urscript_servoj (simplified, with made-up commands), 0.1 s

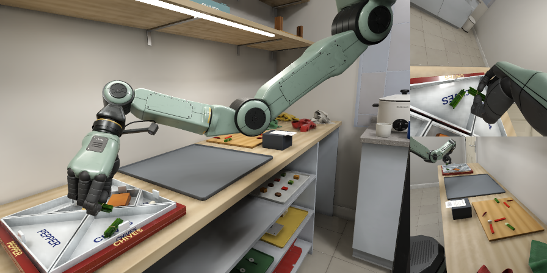R joints -52 50 58 33 -88 -79, 444 639 78, 18 14 -97, -65 76 -1, 3, tips 23 39 129, 25 69 130, 8 53 79, -13 50 70. Torso joints 578. Base. Camera -56 850 333, 64 -74 -21, -76 -64 -4
servoj([-0.8995, 0.8654, 1.0159, 0.5831, -1.5318, -1.3729])
rq_move(248)
set_thumb([0.023, 0.039, 0.129])
set_index([0.025, 0.069, 0.130])
set_middle([0.008, 0.053, 0.079])
set_ring([-0.013, 0.050, 0.070])
set_torso([0.578])
set_base([0.000, 0.000, 0.0000])

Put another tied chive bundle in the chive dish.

servoj([-0.9312, 0.8864, 0.9178, 0.5959, -1.4586, -1.4295])
rq_move(255)
set_thumb([0.022, 0.042, 0.128])
set_index([0.026, 0.066, 0.128])
set_ring([-0.013, 0.050, 0.071])
set_base([0.000, 0.000, 0.0002])
